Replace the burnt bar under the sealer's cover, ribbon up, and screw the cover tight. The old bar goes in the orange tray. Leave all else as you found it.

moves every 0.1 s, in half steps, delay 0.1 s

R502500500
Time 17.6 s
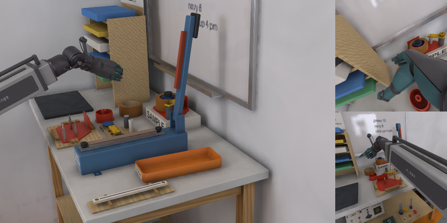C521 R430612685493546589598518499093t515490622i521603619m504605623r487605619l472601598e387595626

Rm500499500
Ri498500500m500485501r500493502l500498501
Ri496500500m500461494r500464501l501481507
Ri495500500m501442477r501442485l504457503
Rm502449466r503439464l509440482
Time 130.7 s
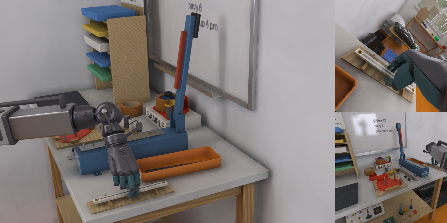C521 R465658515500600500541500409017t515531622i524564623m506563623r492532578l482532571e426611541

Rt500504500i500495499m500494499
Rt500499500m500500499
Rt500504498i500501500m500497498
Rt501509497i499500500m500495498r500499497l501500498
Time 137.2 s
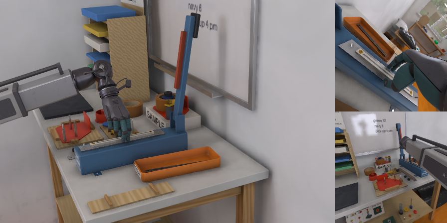C521 R454641575499600499546500411030t515525622i524570623m507570623r492531574l482531568e416597591

R497476504r500500503
R493464511l500501502
R479468529500502500500
R458484555500504500500
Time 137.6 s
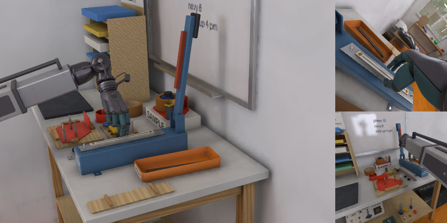C521 R451635580499600499545500411030t515525622i524570623m507570623r492531578l482532570e414592594

R442498572500506500500
R437504578500506500500
R444522569502506500500
R460548551
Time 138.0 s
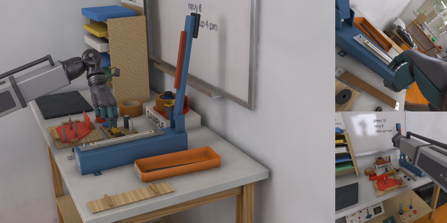C521 R439636593500600500542499409030t515525622i524570623m507570623r492531578l482532570e403593606

R476564531
R490566515
R499558504
R502546500
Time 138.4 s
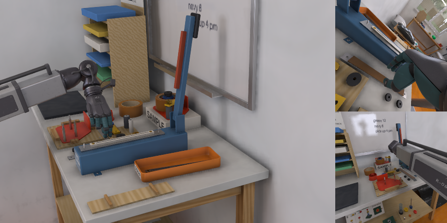C521 R436650597500600500541500409030t515525622i524570623m507570623r492531578l482532570e400604609

R502530500
hold
hold
hold
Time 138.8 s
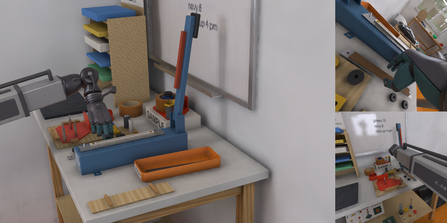C521 R436653597500600500541500409030t515525622i524570623m507570623r492531578l482532570e400608609

R500518500t500497500i500504500m500503500
R500534502500498500500t500495500i500505500m500505500
R500536502
R502530502
